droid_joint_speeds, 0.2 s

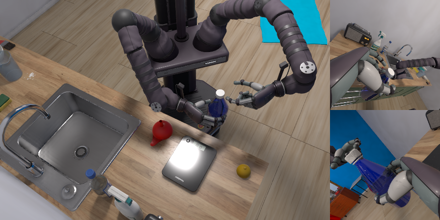R joints 4 33 -2 108 102 50 -68, 593 5 139, -1 98 -21, 100 1 0, 70, tips 15 2 140, 21 85 140, 4 87 140, -12 88 136, -27 85 120. L joints 1 43 4 58 53 87 -19, 609 43 273, -65 -70 -29, -74 67 2, 43, tips 15 -1 140, 15 -83 141, 7 -35 80, -9 -32 70, -22 -32 63. Torso joints 538. Camera 1186 -292 1109, -56 6 -83, 23 97 -9

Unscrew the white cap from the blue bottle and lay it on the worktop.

[-0.03, 0.04, 0.02, -0.03, -0.08, 0.02, 0.05, 0.52, 0.000, 0.000, 0.000, 0.000, 0.000, 0.000, 0.000, 0.000, 0.000, 0.000, 0.000, 0.000, 0.000, 0.000, 0.000, 0.02, 0.08, 0.03, -0.06, 0.03, 0.02, -0.01, 0.62, 0.000, 0.000, 0.000, 0.000, 0.000, 0.000, 0.000, 0.000, 0.000, 0.000, 0.000, 0.000, 0.000, 0.000, 0.000, 0.000]
